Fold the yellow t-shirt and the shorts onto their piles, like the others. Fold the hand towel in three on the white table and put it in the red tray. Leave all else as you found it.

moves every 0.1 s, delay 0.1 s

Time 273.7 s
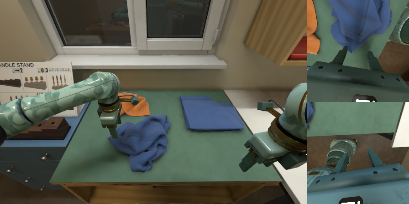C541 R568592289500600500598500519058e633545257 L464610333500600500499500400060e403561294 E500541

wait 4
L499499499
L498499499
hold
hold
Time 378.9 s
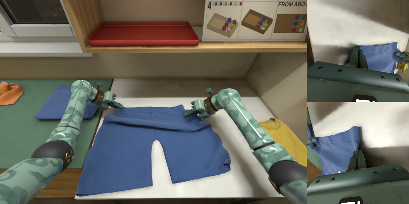C545 R541634357443578525582555517003e590596273 L458634372559577523581444482004e432591286 E500546

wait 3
L500499500
hold
hold
R500498502 L500498500
R500496504500499500500 L499496501501499500500
R500494506501499500500 L499494501
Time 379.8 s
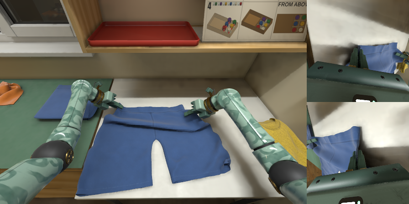C545 R541634357443578525582555517003e589596273 L458634372559578524581444482004e432591287 E500546

R499494508502499500500 L498494502502498501500
R499492510503499500500 L498493503502498501500
R498492511502499500500 L498494503503498500500
R499494512502498500500 L497494504
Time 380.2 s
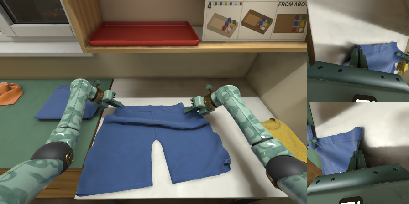C545 R541631361442577526581555520003e588594276 L457632373557577527582445482004e431592286 E500546

R499495512503498500500 L497496504503499500500
R499496512503499500500 L497496505503498500500
R498497512503499500500 L497498504503498500500
R498499512503498500500 L497499505502498500500
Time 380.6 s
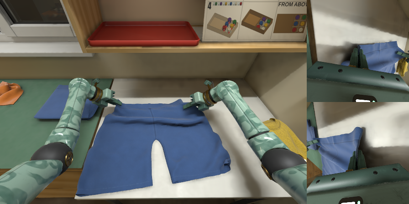C545 R541629366441576527581554524003e586592280 L456630375557576531582446482004e431592285 E500546

R498501512502498500500 L497501505502498501500
R498502512502498500500 L497501506503497501500
R498502511503498500500 L497502506
R498504511503498500500 L496504506502498500500
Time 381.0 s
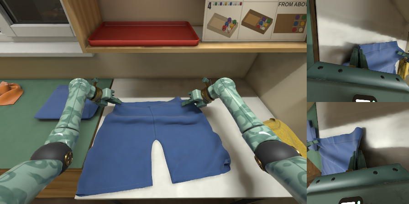C545 R539630372440575527579554529003e581588286 L455630378555575536583447483004e431592286 E500546

R498506511502498500500 L496505506503497500500
R498506511502499500500 L497506506
R498506508502499500500 L498506506502498500500
R498504506502499500500 L498504505
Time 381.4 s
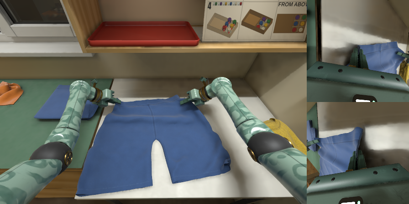C545 R539633377439574528578553532003e576584290 L454633381554574540583447484004e431591286 E500546

R498503504 L498503502501499501500
hold
L500500500
L500499500
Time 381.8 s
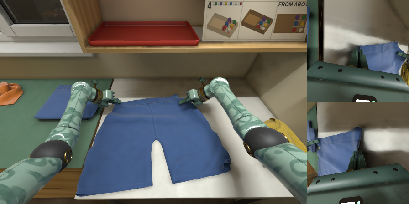C545 R538634378438573528578553534003e575583291 L453634382553574542584448484004e431591286 E500546

R500500499500499500500
hold
R500499500
hold
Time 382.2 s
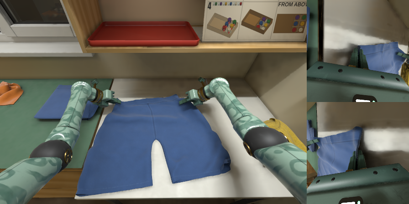C545 R538634378438573528578553534003e575583291 L453634382553574542584448484004e431591287 E500546

hold
R500499501 L500500504
R500499502501501500500 L499500508500500499500
R500498502 L499499507
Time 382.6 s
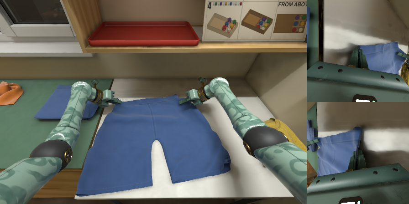C545 R538634379438573528578553534003e574582292 L453634383553574542584448484004e431590287 E500546

R501499500501500500517 L499499503
R503499500 L499498502
R505499500500500500519
R506498500
